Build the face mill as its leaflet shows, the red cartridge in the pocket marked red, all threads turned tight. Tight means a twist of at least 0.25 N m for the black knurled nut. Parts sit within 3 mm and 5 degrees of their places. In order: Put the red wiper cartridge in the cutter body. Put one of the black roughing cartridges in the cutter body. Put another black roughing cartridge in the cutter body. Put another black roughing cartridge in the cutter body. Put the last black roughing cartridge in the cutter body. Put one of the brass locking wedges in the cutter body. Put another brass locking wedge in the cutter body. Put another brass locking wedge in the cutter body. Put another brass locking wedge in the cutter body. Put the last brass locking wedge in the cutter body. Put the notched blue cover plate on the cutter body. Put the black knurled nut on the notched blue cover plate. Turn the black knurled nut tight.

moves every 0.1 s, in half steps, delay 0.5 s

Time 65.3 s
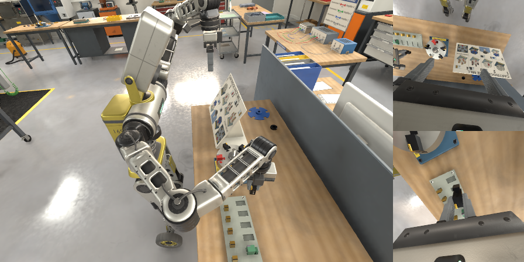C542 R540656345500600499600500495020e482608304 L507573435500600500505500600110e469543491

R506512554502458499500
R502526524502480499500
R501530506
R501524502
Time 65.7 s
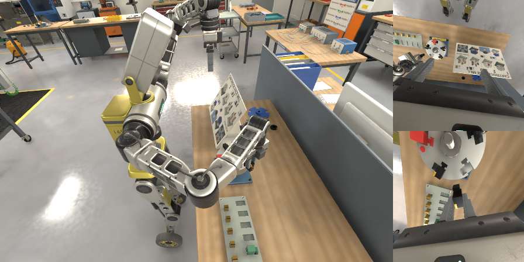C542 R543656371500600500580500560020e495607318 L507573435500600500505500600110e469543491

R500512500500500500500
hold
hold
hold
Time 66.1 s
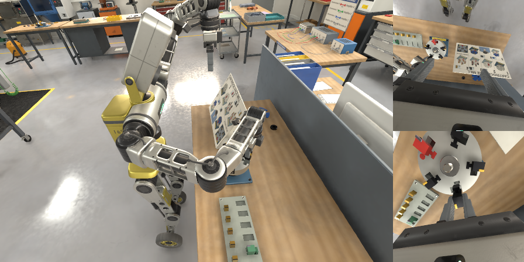C542 R545659384500600500556500583020e501609328 L507573435500600500505500600110e469543491

R500504500
R500508500501500502500
R500510500
R500508500
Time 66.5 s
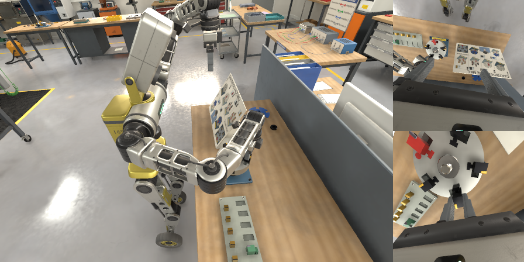C542 R545662384500600500555500583020e501611328 L507573435500600500505500600110e469543491

R500506500
hold
hold
hold
R500502500
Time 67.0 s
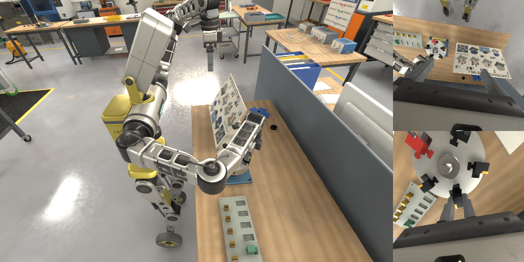C542 R545664384499600500555500583020e501611328 L507573435500600500505500600110e469543491

R500508500
R500518500
R500524500
R500522500
R500514500
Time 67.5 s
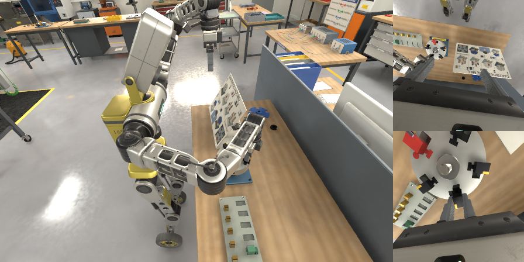C542 R545665384499600500555500583020e501612328 L507573435500600500505500600110e469543491

hold
R500502500500500500513
hold
hold
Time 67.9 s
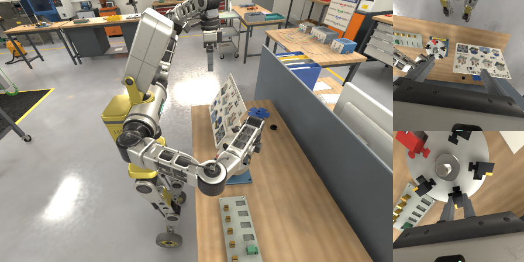C542 R545669384499600500555500583020e501613328 L507573435500600500505500600110e469543491

hold
R498498501
R498486501
R500472500
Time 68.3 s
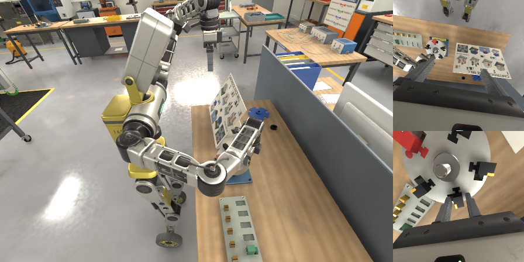C542 R545670384499600500555500583033e501614328 L507573435500600500505500600110e469543491

R498462496500502500500
R493464488500508500500
R477476465500522500500
R462490441500536500500
R447500417500550500500
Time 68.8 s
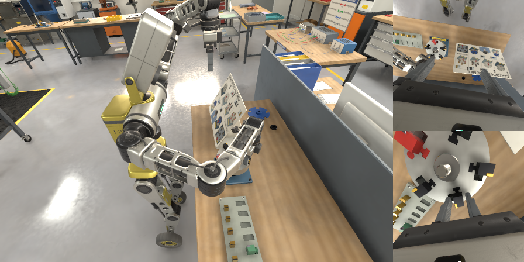C542 R545668385499600500555500583033e501614328 L507573435500600500505500600110e469543491

R437502402500560500500
R431506396498564501500
R431516396498564501500
R433544400498562501500
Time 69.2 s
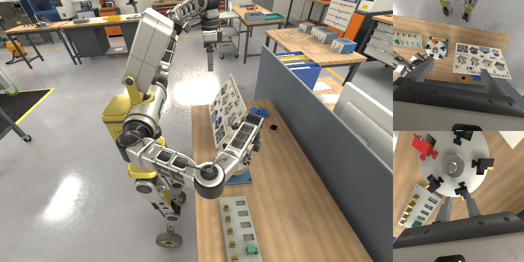C542 R542662380499600500564500577033e499611324 L507573435500600500505500600110e469543491

R438568409501558502500
R454584431501544502500
R473588458500526500500e458518481
R488580482498512501500e486514494
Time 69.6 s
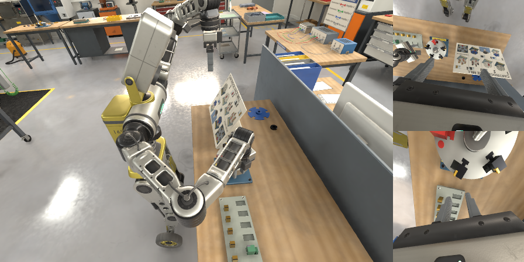C542 R530662362500600500588500548033e485611306 L507573435500600500505500600110e469543491

R497566495
R500542500
R500520500
R500506500
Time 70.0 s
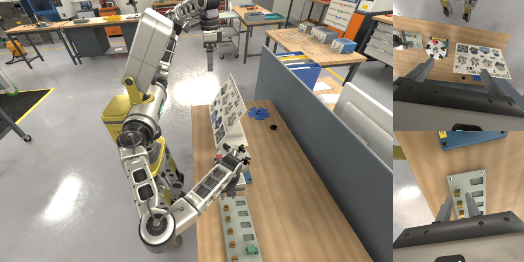C542 R517677343500600501600500507033e466615293 L507573435500600500505500600110e469543491

hold
hold
hold
R500500500500500500467
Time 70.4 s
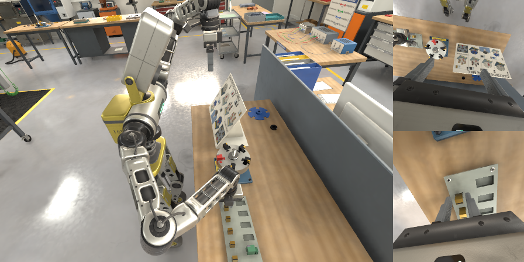C542 R516689341500600500600500504033e465618293 L507573435500600500505500600110e469543491

hold
hold
hold
R500492500
R500480500
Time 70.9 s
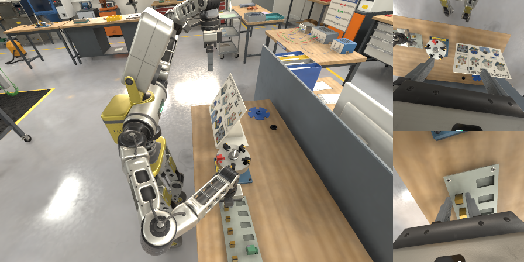C542 R516690341500600500600500504033e465619293 L507573435500600500505500600110e469543491

R501456502
R501426506
R500402525
R498394556
R497400588
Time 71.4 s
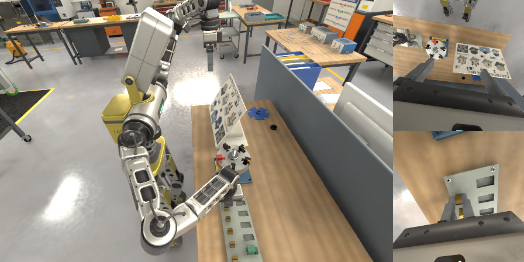C542 R516689341500600500600500504017e465618293 L507573435500600500505500600110e469543491

R496412611e582468547
R496434620
R495464623
R495486623
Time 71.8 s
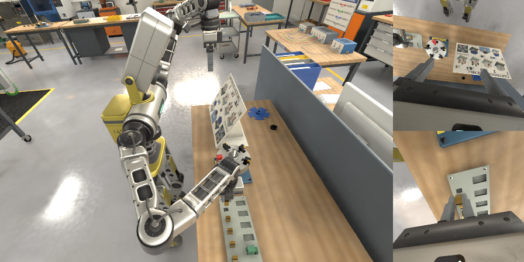C542 R516675343500600500600500503017e465615293 L507573435500600500505500600110e469543491

R495496623
R496498607502498499500
R497500579
R499506546
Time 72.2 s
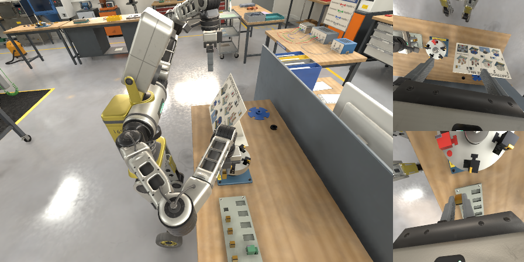C542 R515657365500600499600500504017e481609302 L507573435500600500505500600110e469543491

R500516518
R500524504
R500530500
R500528500
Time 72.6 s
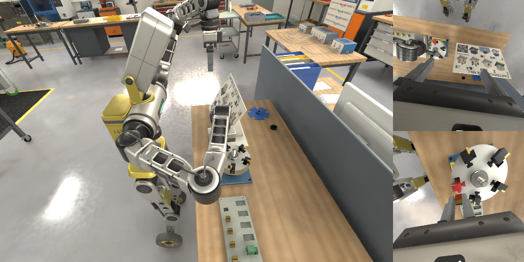C542 R514655390500600499600500504017e497608321 L507573435500600500505500600110e469543491

R500518500
R500508500
hold
hold
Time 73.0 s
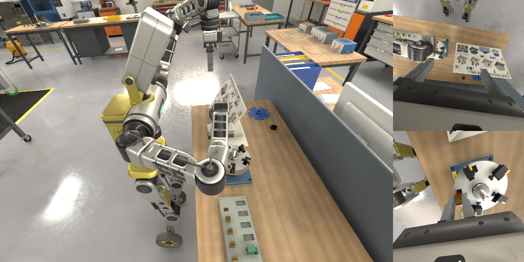C542 R514658396500600500600500504017e500609326 L507573435500600500505500600110e469543491

hold
R500504500
R502508499
R501510497
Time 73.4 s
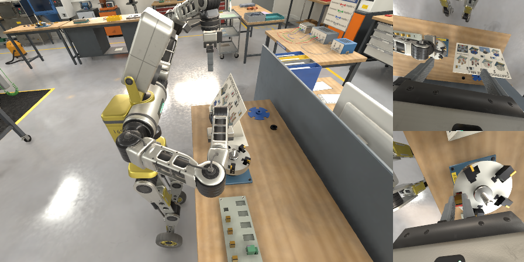C542 R514662396500600500600500504017e500612326 L507573435500600500505500600110e469543491

R499508498
R500506500
hold
R500500500
hold
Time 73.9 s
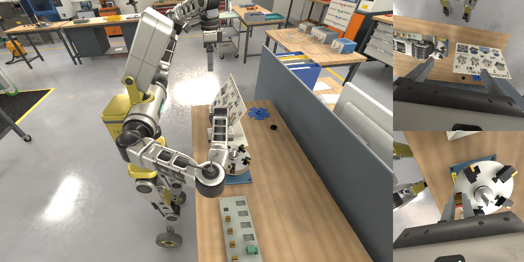C542 R514663396500600500600500504017e500612326 L507573435500600500505500600110e469543491

R500500500
R500504500
R500510500
R500520500
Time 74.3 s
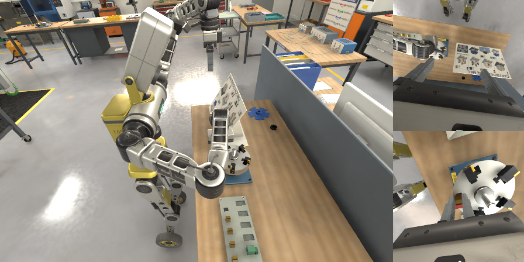C542 R514664396500600500600500504017e500613325 L507573435500600500505500600110e469543491

R500526500e499506498
R500522500
R500512500
R500506500
R500502500500502500516
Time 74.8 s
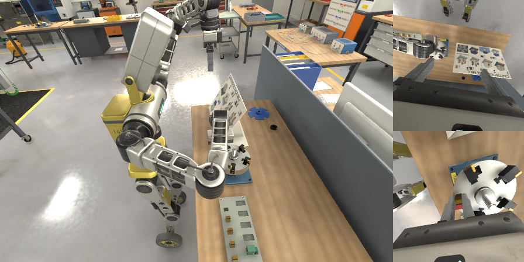C542 R514666396500600500600500504017e499613325 L507573435500600500505500600110e469543491

hold
R500502500500500500500
hold
R500498500
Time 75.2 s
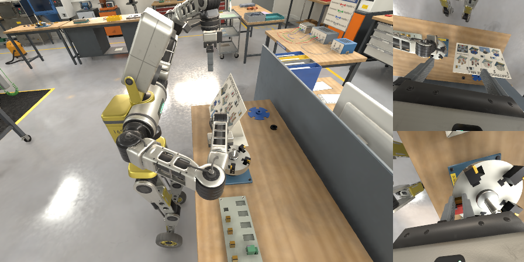C542 R514670396500600500600500504017e499615325 L507573435500600500505500600110e469543491

R500484500
R500470500
R500464496
R500466487
R501478459
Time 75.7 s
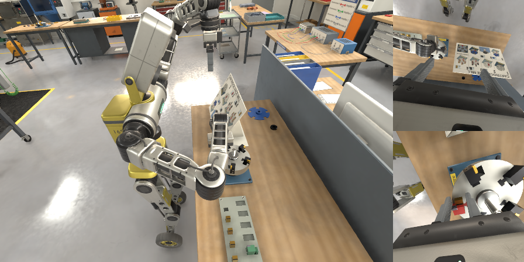C542 R514670396500600500600500504033e499615325 L507573435500600500505500600110e469543491

R503492428
R504498401
R504500384
R505500377
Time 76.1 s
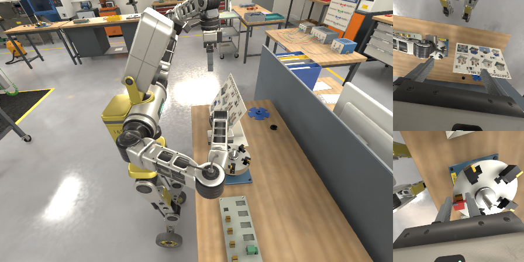C542 R514665396500600500600500504033e499612325 L507573435500600500505500600110e469543491

R504502376
R504508376
R505518377
R507540381e421500458
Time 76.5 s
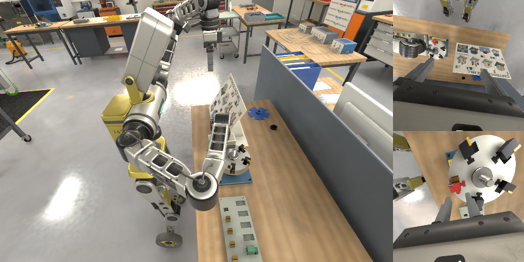C542 R515662382500600500600500504033e492611314 L507573435500600500505500600110e469543491

R506566388
R503584417
R501590447
R500580475
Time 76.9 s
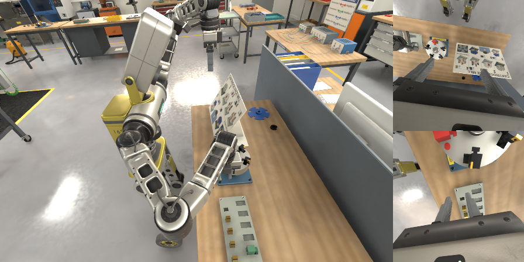C542 R515663356500600500600500504033e473611297 L507573435500600500505500600110e469543491

R501564493
R500540500
R501520502
R500506500
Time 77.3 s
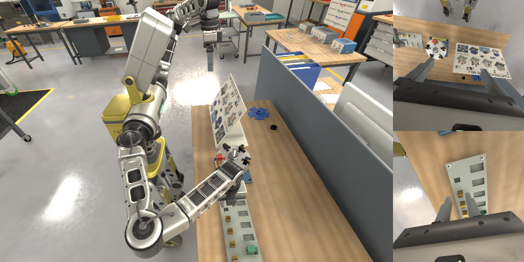C542 R516675333500600500600500504033e458613290 L507573435500600500505500600110e469543491

R500502500
hold
hold
R500500500500500500467
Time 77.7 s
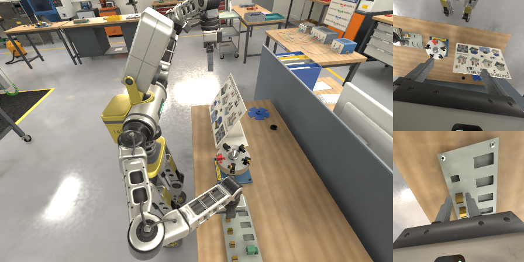C542 R516689330500600500600500504033e458616290 L507573435500600500505500600110e469543491

hold
hold
hold
R500494500
R500480500
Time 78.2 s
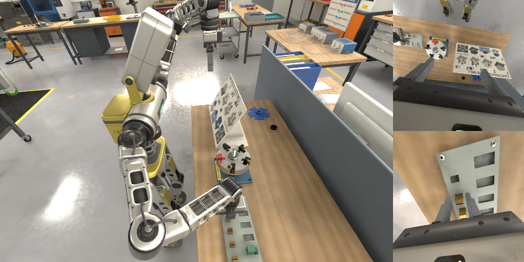C542 R516690330500600500600500504033e458617290 L507573435500600500505500600110e469543491

R501454502
R501424502
R502404517500488500500
R505396538500470500500
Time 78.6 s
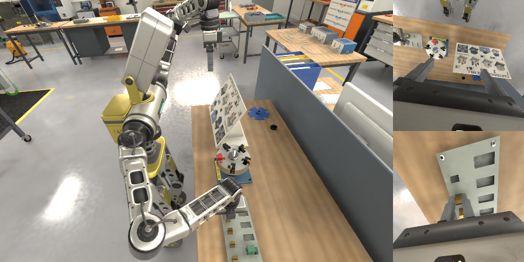C542 R516690330500600500600500504017e458617290 L507573435500600500505500600110e469543491

R508400570500448500500e551472518
R510412599500428500500
R512434616498414501500
R513462622500410500500
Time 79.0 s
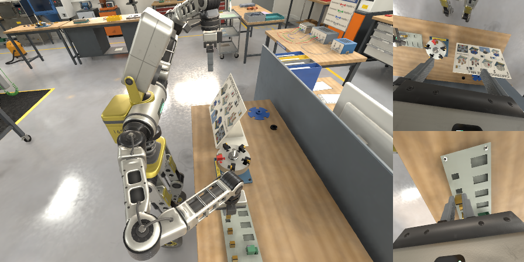C542 R516681330500600500600500504017e457614290 L507573435500600500505500600110e469543491

R513484622501410502500
R513496618501414502500
R511500596502428499500
R507502564502452499500
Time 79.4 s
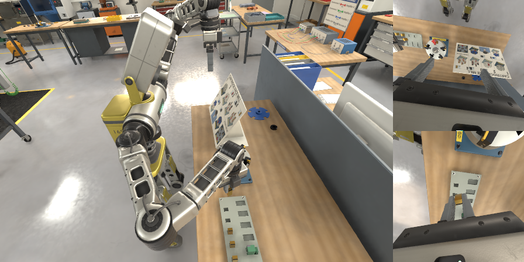C542 R518658347501600500589500546017e466609293 L507573435500600500505500600110e469543491

R504506534502474499500
R502514512
R499524503500498500500
R500530500
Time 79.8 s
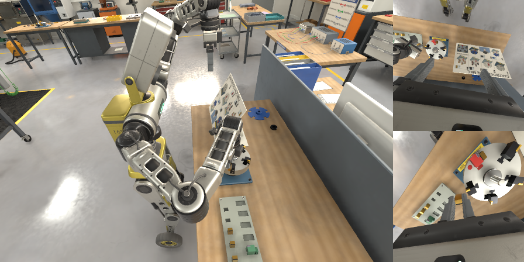C542 R521655372499600500543501590017e486608307 L507573435500600500505500600110e469543491

R500528500
R500518500
R500508500
hold
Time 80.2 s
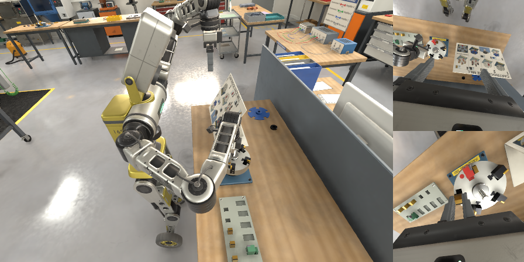C542 R522657379500600500527500596017e492609313 L507573435500600500505500600110e469543491

hold
hold
hold
R502500499
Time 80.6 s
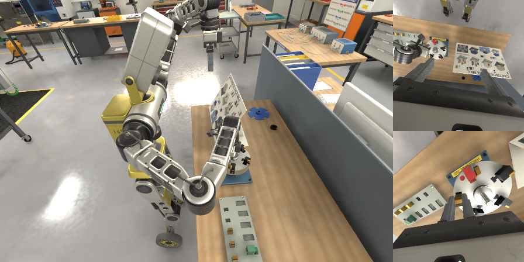C542 R522662379500600500527500596017e492611313 L507573435500600500505500600110e469543491

R502504499e499494498
R502508499
R500510500
R500510500
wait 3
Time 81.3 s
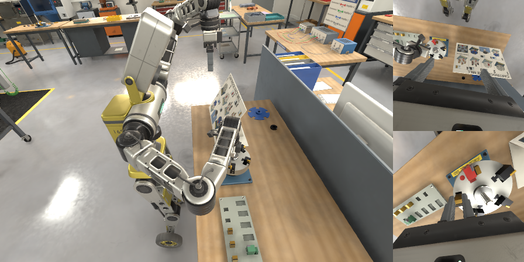C542 R522662379500600500527500596017e492611313 L507573435500600500505500600110e469543491

R500504500
R500510500
R500520500
R500526500
